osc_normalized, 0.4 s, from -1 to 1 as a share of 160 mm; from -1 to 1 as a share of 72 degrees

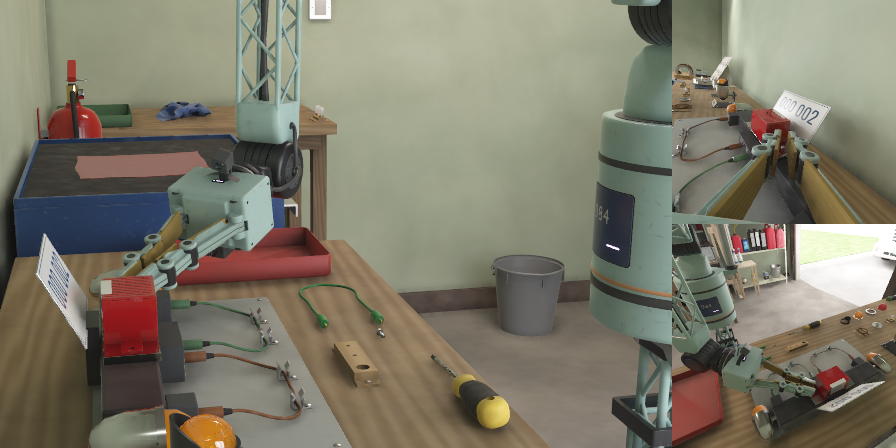R 892 264 93, 58 78 -24, 81 -59 4, 12. Camera 910 1420 434, -21 -95 -23, -98 22 0

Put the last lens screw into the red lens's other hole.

[-0.189, -0.116, 0.104, -0.085, -0.059, 0.104, 0.86]
